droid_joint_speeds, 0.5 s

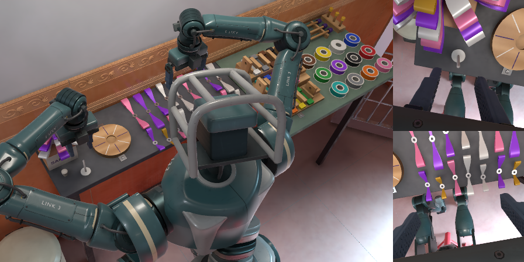R joints 135 45 -106 108 -55 97 -119, 375 -180 1030, 0 0 -100, 0 -100 0, 110. L joints 123 46 -111 115 -69 84 -119, 396 179 911, 1 0 -100, -6 -100 0, 47. Torso joints 253. Base. Camera -297 422 1943, 42 -44 -79, -61 -78 11

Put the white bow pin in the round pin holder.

[0.00, 0.00, 0.00, 0.00, 0.00, 0.00, 0.00, 0.00, -0.11, 0.01, -0.07, 0.05, -0.13, -0.12, 0.04, 0.80, 0.002, 0.000, 0.000, 0.000]
